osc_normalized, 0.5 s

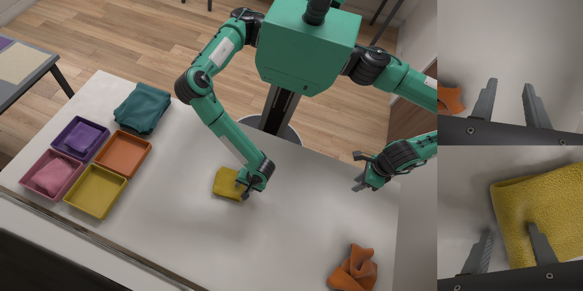R 556 -10 20, 2 -22 -98, 6 -97 22, 46. L 445 363 193, 9 -10 -99, -99 8 -9, 34. Base. Camera 977 18 1049, -47 -17 -86, -40 91 4

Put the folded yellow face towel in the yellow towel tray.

[-0.002, -0.042, 0.007, 0.014, 0.007, 0.000, 0.36, 0.000, 0.000, 0.000, 0.000, 0.000, 0.000, 0.39, 0.000, 0.000, 0.000]
